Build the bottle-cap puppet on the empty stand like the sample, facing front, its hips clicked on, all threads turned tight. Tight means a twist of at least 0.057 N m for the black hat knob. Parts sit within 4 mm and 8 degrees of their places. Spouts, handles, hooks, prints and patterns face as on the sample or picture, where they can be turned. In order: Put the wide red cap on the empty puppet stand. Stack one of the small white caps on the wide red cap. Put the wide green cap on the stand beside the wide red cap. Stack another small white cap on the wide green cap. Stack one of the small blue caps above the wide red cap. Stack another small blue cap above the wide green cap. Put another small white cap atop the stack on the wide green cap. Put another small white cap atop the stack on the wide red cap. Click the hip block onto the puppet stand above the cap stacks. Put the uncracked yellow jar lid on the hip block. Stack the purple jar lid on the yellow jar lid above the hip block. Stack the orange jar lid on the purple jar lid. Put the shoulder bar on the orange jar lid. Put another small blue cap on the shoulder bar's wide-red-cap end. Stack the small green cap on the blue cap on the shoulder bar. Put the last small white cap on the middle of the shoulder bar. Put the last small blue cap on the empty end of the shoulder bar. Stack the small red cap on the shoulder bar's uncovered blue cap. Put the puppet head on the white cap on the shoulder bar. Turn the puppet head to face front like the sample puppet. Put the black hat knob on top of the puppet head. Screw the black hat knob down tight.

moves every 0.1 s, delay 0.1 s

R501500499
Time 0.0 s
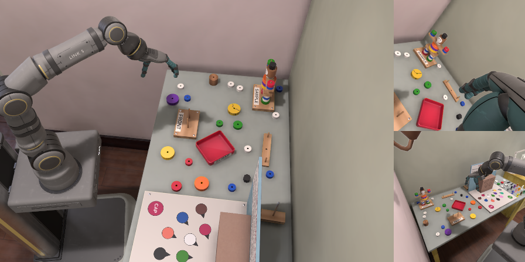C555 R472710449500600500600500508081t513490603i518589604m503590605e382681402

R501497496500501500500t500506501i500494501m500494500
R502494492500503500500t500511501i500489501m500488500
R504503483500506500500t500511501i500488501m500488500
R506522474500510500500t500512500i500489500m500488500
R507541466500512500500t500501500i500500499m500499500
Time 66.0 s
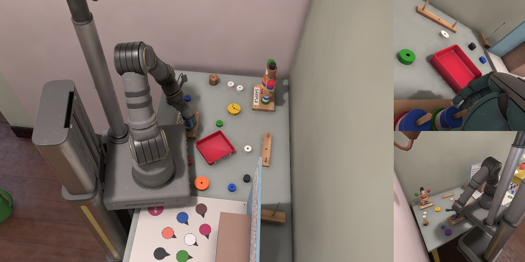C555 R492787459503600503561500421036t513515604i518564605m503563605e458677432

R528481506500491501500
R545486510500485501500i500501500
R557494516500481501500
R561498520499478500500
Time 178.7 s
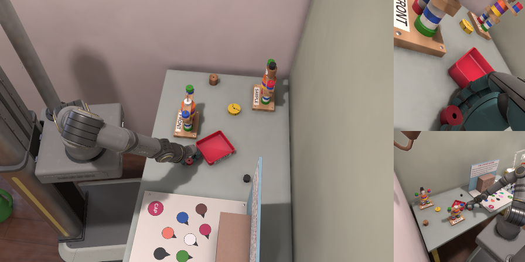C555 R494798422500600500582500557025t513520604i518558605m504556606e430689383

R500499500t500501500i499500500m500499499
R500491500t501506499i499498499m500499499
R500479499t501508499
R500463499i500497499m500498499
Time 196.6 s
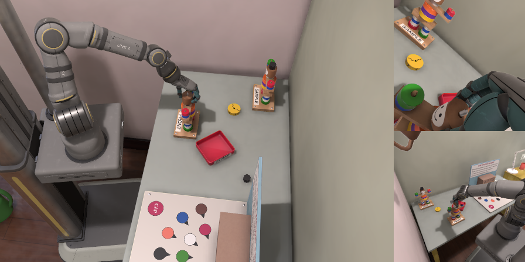C555 R493757464498600501596502471035t513513605i518561606m503560606e399675453

R501498499500492500500i499493499m500496499
R501498499500484500500t500509499
R501498499500478500500
R500499499501476500500i500493499
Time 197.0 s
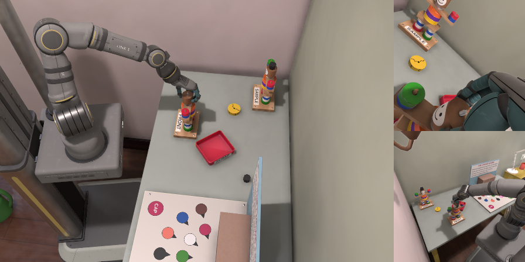C555 R493756464498600501598502478033t513515604i518561605m503560605e400673450

R500499500501476500500
R500500500500476501500
R500500500500476501500
R500501499500476500500
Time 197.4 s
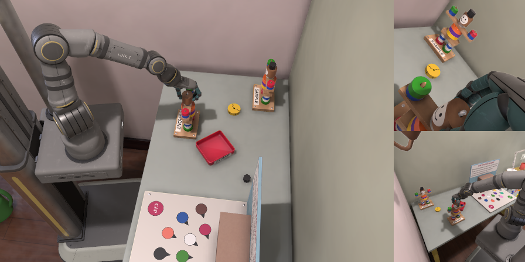C555 R493756465498600501600502507033t512514605i518560606m503560605e404669437

R500501499500477500500
R500500499500477500500
R500499499500476500500
R500499499500475500500
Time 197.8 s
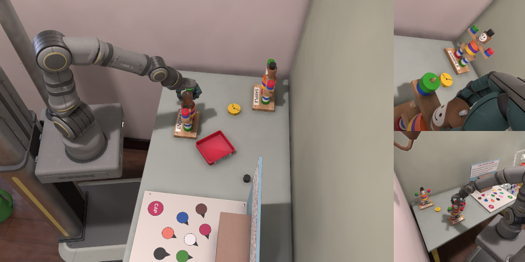C555 R493756465497600500594503535033t512515605i518561606m503560605e408668429

R500500499500475500500
R500500499500476500500
R500499499500476500500
R500499499500476500500
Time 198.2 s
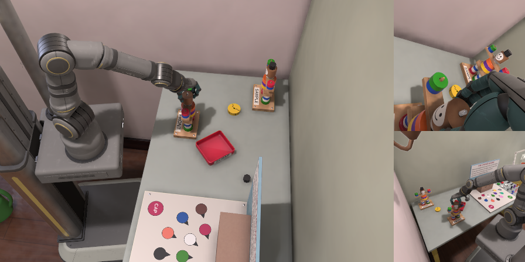C555 R493756465497600499582503557033t512515605i518561606m503560605e411668426

R500499499500476500500
R500500499500476500500
R500501499500476500500
R500502499500477500500
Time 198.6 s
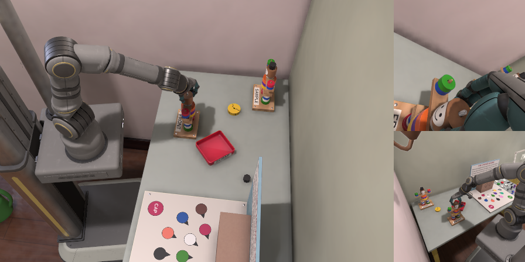C555 R492756465497600499559503580033t512515605i518561606m503560605e416669424

R500501499500484500500
hold
hold
R500500499
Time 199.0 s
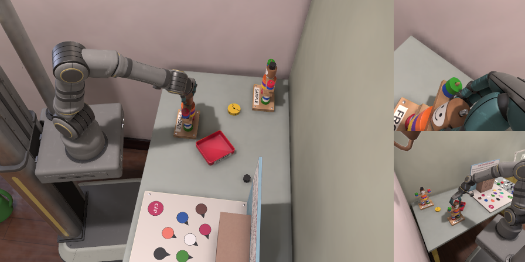C555 R492757465498600498541503591033t512515605i518561606m503560605e421670421

R500500499500500500500
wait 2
R500500499500502500500
R500500499500503500500t501507499i500495499m500497499
R500500499500503500500t500502500i500498500m500499500
Rt500499500i500501500m500501500
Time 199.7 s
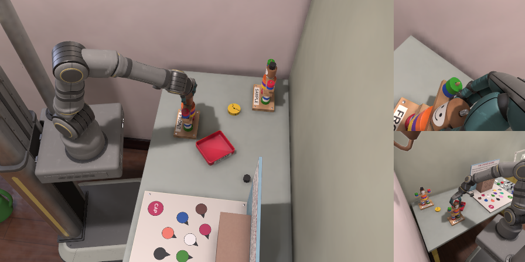C555 R492757465498600498542503591033t512515605i518561606m503560605e420670421

Rt500499500i500501500m500501500
Rt500498500i500502500m500502500
Rt500497500i500502500m500502500
Rt500495500i500507500m500507500
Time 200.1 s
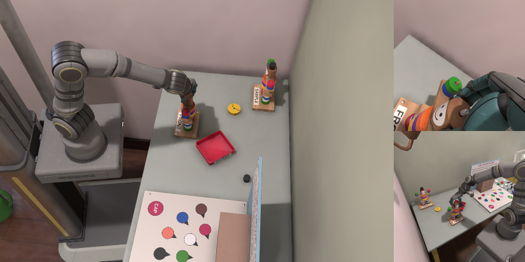C555 R492757464498600498543503590037t512513605i518563606m503562606e420670421

Rm500507500
Rt500498500
hold
Rt501500500
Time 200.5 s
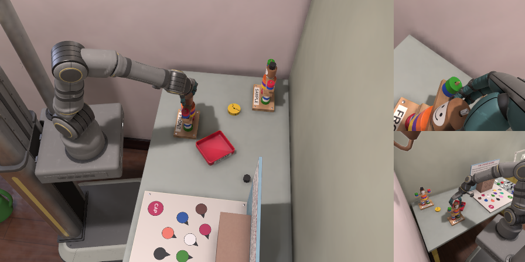C555 R492757464498600498543503590048t512509605i518570606m503569606e420670421

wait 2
R504492497500502500500
R509486495500504500500t500503500i499498500m500497500
R523489488500509500500t500505500i499496500m500495500
R537499481500514500500
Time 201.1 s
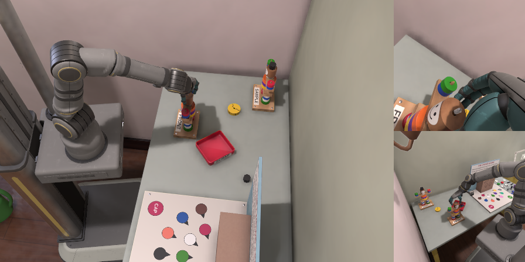C555 R494754464498600498546503589046t513510605i518569606m503568606e419669422

R548510475500518500500t500501500i500499500m500499500
R552516471500520499500t500505499i500496499m500498499
R551520468500521499500t500501500i500498500m500499500
R549522465500522499500t500504499i500496499m500498499
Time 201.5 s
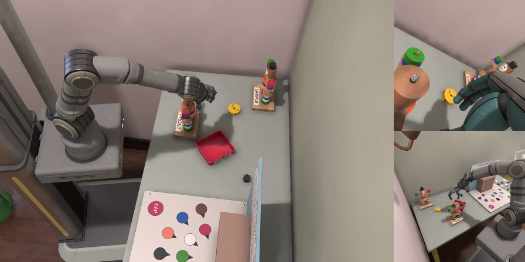C555 R510757455498600499563503577038t513514604i517565605m503565605e428672418

R546522461500522499500t500499500i501500500m501500500
R543522459500522499500
R540521456500522498500i500501500m500501500
R538522454500522498500
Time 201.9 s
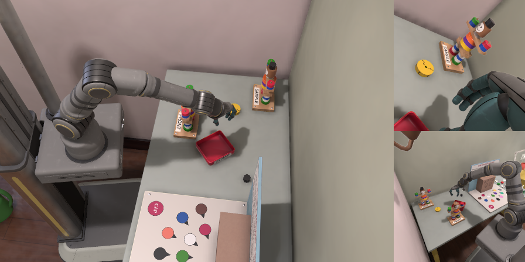C555 R526765442498600500581502558036t513515604i518564605m504564605e439678415

R534521450500522498500
R531522448500522499500
R527521446500521499500
R525521446499521499500
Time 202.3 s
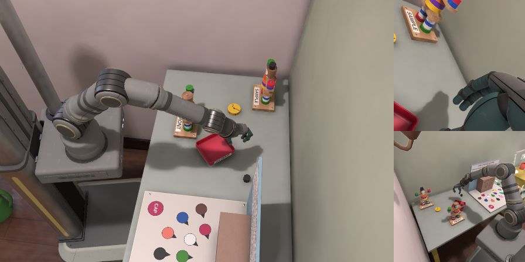C555 R538772425499600500594501535037t513514604i518564605m503564605e446685412

R521522448499520499500
R517523452499518499500
R511524464500513499500
R507523477500508499500
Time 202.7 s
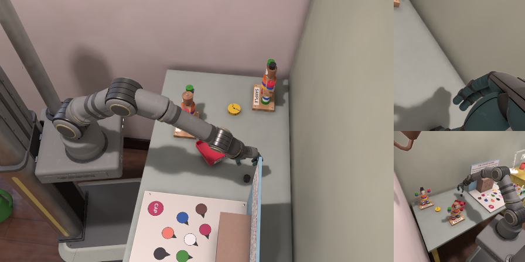C555 R545780407499600500599501513037t513514604i518564605m503564605e453691410

R503516490
hold
hold
hold
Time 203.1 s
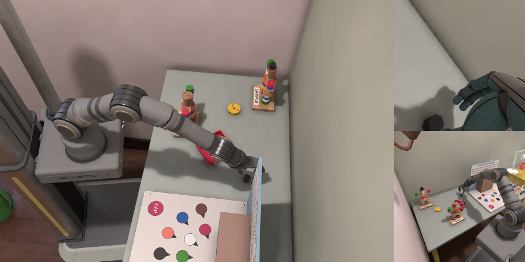C555 R546786403500600500600500508037t513514604i518564605m503564605e455696408

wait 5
R500506500
R500513500
R500520500
R500523500t500503500i500498500m500498500
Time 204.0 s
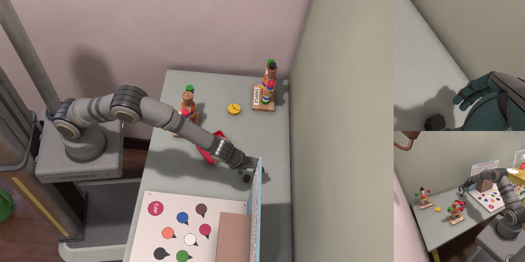C555 R546787404500600500600500508037t513514604i518564605m503564605e456697408

R500523500t500505500i500496500m500496500
R500520499i500496500m500496500
R500512500t500504500i500496500m500496500
Rt500504500i500496500m500496500
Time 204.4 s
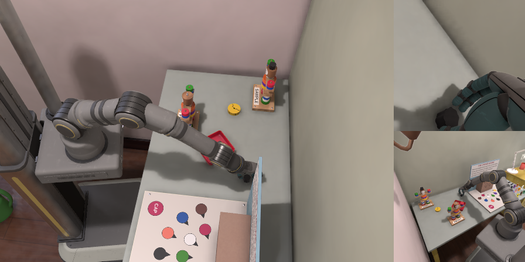C555 R546795404500600500600500508030t513518604i518561605m503561605e458701406

R500501500i500496500m500496500
Rt500504500i500496500m500496500
Rt500504500i500496500m500496500
R500498500t500499500i500501500m500496500
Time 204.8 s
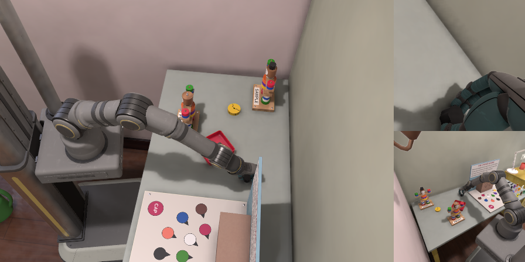C555 R546797404500600500600500508023t513521604i518556605m503557605e459702406

R498490502i500501500m500496500
R495480505500498500500t500504499i500497499m500500499
R487468515500493500500t500510498i500494499m500500499
R478461525500488500500
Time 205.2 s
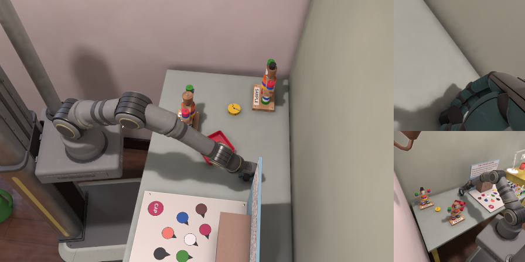C555 R545794404500600500600500508022t513520605i518556605m503554605e457700406

R470459534500484501500t500507499i500496499
R465460540500482501500i500495499m500498500
R463462542500481501500t501508498i500494498
R462462543500480500500t501509497i499493498m500497499
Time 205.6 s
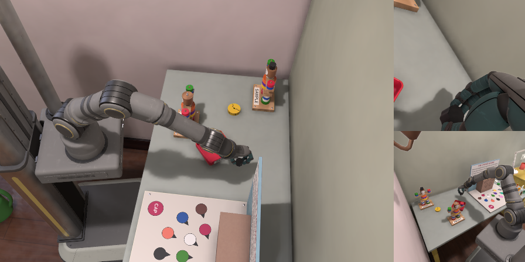C555 R537781414500600500597500524020t513523604i518555605m503555605e448688407

R462462543500480500500t501511497
R463462543501480501500t501512497i499492498m500497499
R463462543501480501500
R463462543501480501500
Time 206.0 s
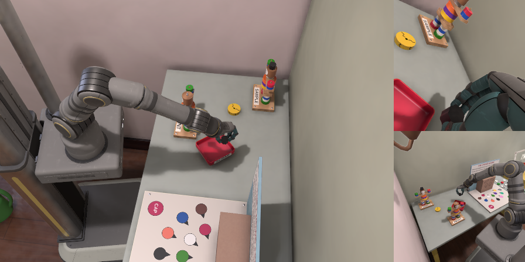C555 R525769427501600499590500544019t513523604i517555605m503554605e436678409

R463462543500480501500t501511497
R463462543500480501500
R463462543501480501500
R463462543501480501500
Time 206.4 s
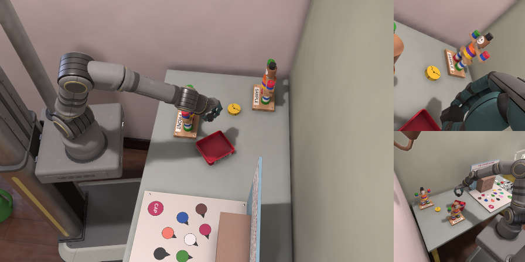C555 R510754444500600499575500566019t513524604i517555605m503555605e424671415

R463463542501480501500
R465467540501481501500
R472480533501485501500
R480493524501489501500
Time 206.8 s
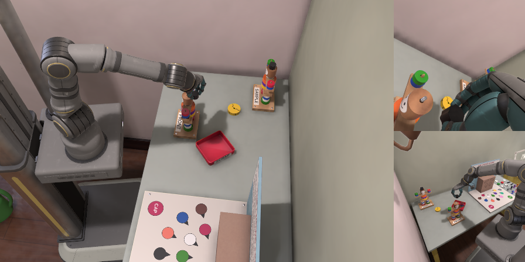C555 R497742458500600499558500582019t513524604i517555605m503555605e412668425

R490501513
R496502505501497500500
hold
hold
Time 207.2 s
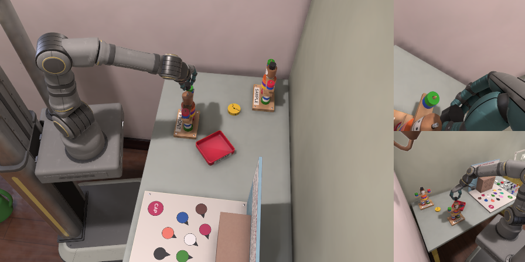C555 R492740465499600500550500587019t513524604i517555605m503555605e409668427

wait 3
R501500499
hold
hold
R502507498501500502500
R502513497502500503500
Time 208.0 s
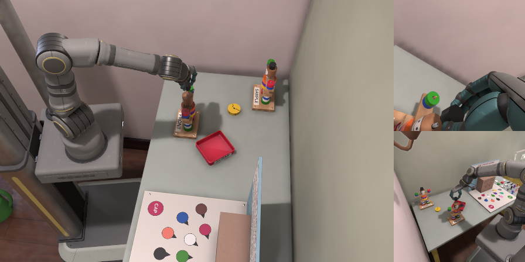C555 R492741465500600500549500587019t513524604i517555605m503555605e409668427

R502517497503500503500
R501516498
R501513499
R500510499
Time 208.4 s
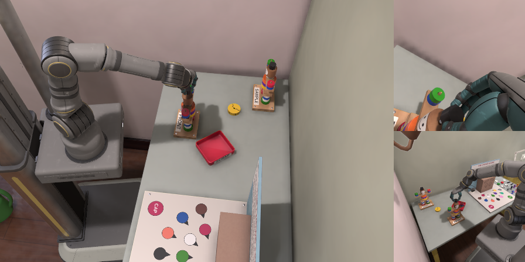C555 R493745464497600503549499587019t513524604i517555605m503555605e413668424

hold
hold
hold
hold
R501502500
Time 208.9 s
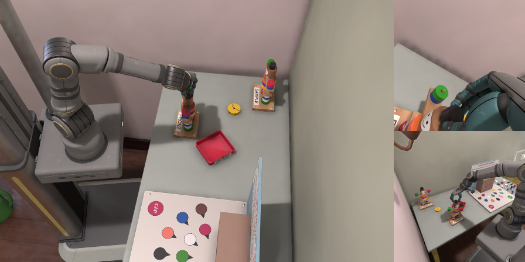C555 R492748464497600503549499587019t513524604i517555605m503555605e414668423

R501503500500504500500
R501504500499523501500
R501501499498545502500
R501500499498560502500e457501539
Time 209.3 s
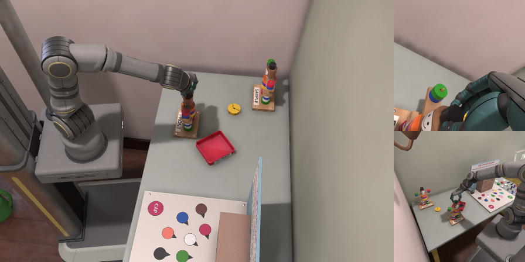C555 R492749464497600503561500580019t513523604i517555605m503554605e413668424

R501500499498563501500t500508498i500493498
R501501499499546501500t500503499i500497499m500499499
R501501499499525500500t500499500i500501500m500501500
Rt500499500
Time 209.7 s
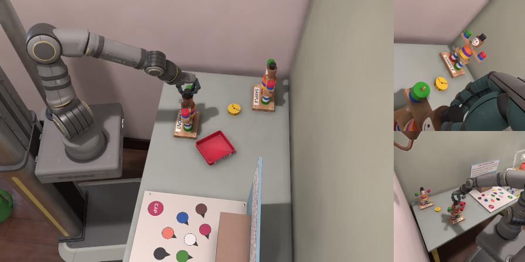C555 R492749464497600503596502526020t513522604i518555605m503554604e399670439

Rt500499500i500502500m500502500
Rt500498500i500503500m500503500
Rt500495500i500506500m500506500
Rt500494500i500506500m500507500
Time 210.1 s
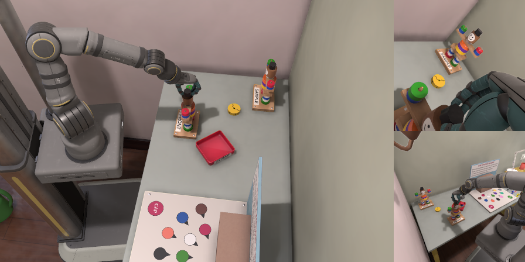C555 R492749464497600503597502523024t513520604i518558605m503557605e398670441

hold
Rm500503501
hold
hold
R504498500
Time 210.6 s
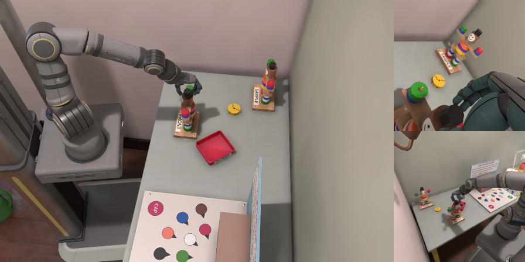C555 R492749464497600503597502523035t513515604i518563605m503563605e398670441

R508495501
R510495506
R509497511
R511499513t500501500
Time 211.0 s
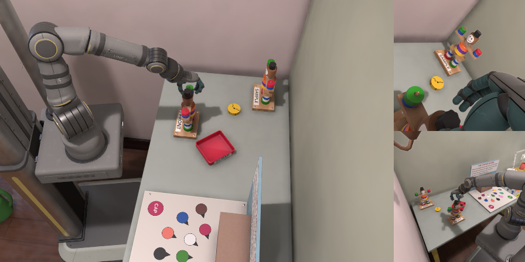C555 R495748465497600503597502523038t513513604i518563605m503563606e400670441

R515500511
R518500503t500505500
R519500495t498507500
R515500487t496507500m500501500
